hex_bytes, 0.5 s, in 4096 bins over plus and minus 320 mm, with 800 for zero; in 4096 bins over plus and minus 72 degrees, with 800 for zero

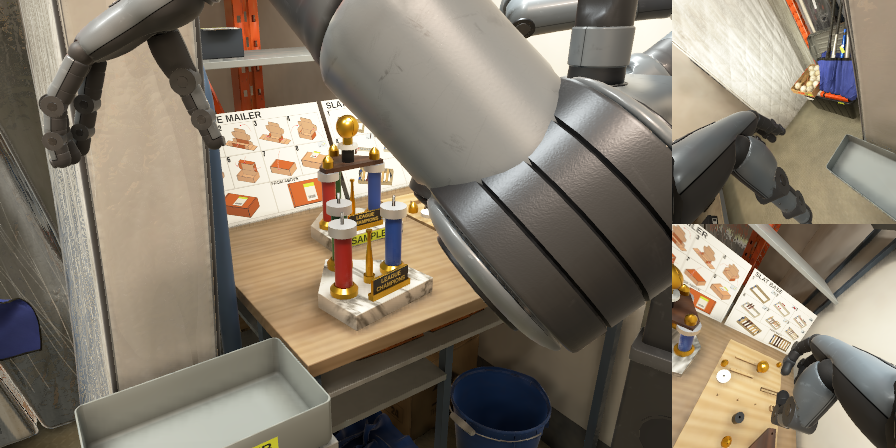R 323 173 1176, 5 100 4, -22 -3 98, 11, tips 17 27 108, 26 66 109, 6 44 75, -13 40 67. L -172 101 455, 0 100 1, 99 -1 15, 96, tips 17 13 122, 29 -106 123, 6 -107 125, -18 -107 121. Base. Camera 509, -1 38 93, 100 3 0

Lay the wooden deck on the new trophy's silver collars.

5737BF8DB850810D55E1D800800800800800800800800800800800800800800800800800800000800800800800800800800800800800800800800800800
